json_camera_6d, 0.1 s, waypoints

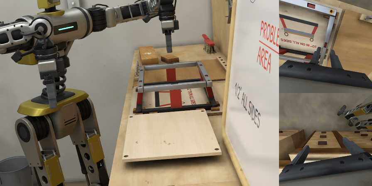R -254 15 1215, 9 95 29, -20 -27 94, 110. L 122 -182 1699, 10 95 28, 2 -29 96, 32. Base. Camera 492, -10 -95 -28
{"right": {"position": [-0.254, 0.015, 1.215], "rotation": [-0.975, 0.146, -0.168, -0.202, -0.265, 0.943], "gripper": 0.110}, "left": {"position": [0.122, -0.182, 1.699], "rotation": [-0.995, 0.088, 0.052, 0.025, -0.288, 0.957], "gripper": 0.032}, "base": [0.000, 0.000, 0.000]}

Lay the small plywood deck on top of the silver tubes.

{"right": {"position": [-0.254, 0.014, 1.215], "rotation": [-0.975, 0.146, -0.168, -0.202, -0.265, 0.943], "gripper": 0.110}, "left": {"position": [0.122, -0.187, 1.697], "rotation": [-0.993, 0.101, 0.056, 0.024, -0.288, 0.957], "gripper": 0.032}, "base": [0.000, 0.000, 0.000]}
